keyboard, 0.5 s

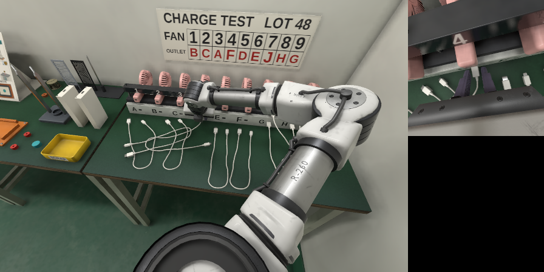R -10 524 566, 7 87 50, 99 1 -14, 25. Base. Camera 1344, 0 75 66, 100 0 0

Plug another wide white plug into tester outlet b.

> a47 r34 s44 q21
